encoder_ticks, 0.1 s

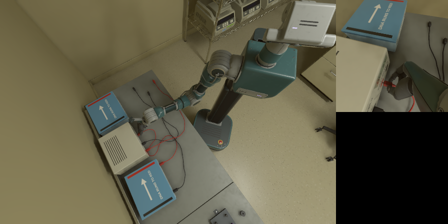R joints 2 13 41 102 -3 -91 107, 392 -525 47, 63 1 -78, -59 -65 -48, 1, tips 14 35 124, 18 58 125, 6 44 63, -10 42 56, -22 41 51. Torso joints 769. Base. Camera 584 -216 1077, -35 -16 -92, -32 95 -5
2071,2195,2513,3213,2013,1014,3262,1,14,35,124,18,58,125,6,44,63,-10,42,56,-22,41,51,769,0,0,2048

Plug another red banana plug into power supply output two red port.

2084,2200,2548,3196,2071,1016,3245,0,19,61,113,20,33,114,6,45,63,-10,43,56,-21,41,51,769,0,0,2048
